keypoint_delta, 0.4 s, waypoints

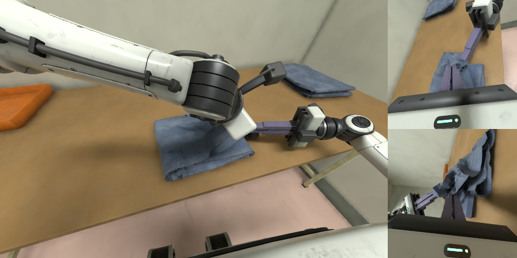R 191 305 300, -97 17 18, 17 98 -3, 3. L 130 257 302, 43 67 61, 50 38 -78, 3. Base. Head -10 46. Camera 1186, 0 72 69, 100 0 0

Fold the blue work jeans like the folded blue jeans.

R509500503500505501498496501 L501506500499498504503501497 B500500500
